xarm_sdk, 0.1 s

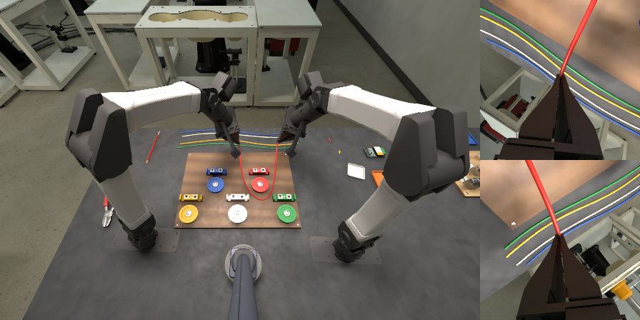R 387 -110 111, 33 39 -86, 6 90 43, 3. L 375 38 109, 35 -32 -88, -16 91 -40, 3. Camera -87 4 636, 59 3 -81, 6 -100 0
right.set_servo_cartesian([387.0, -109.6, 110.8, 153.3, 16.2, 168.5])
right.set_gripper_position(38)
left.set_servo_cartesian([374.9, 38.1, 108.9, -155.8, 15.7, -163.3])
left.set_gripper_position(35)

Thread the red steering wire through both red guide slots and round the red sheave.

right.set_servo_cartesian([376.7, -117.2, 131.2, 152.3, 18.4, 166.4])
right.set_gripper_position(0)
left.set_servo_cartesian([368.2, 38.2, 131.1, -153.3, 17.8, -161.3])
left.set_gripper_position(0)
